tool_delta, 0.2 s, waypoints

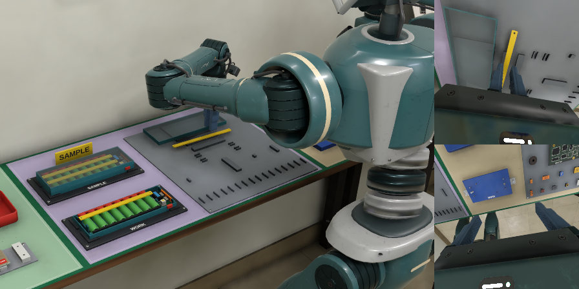R 439 713 1652, 1 100 0, 80 -1 60, 110. L 25 888 1580, 0 100 0, 56 0 -83, 15. Base. Camera 934, 2 52 86, 100 -5 0

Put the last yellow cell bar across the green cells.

R500500500 L494500513 B500500500
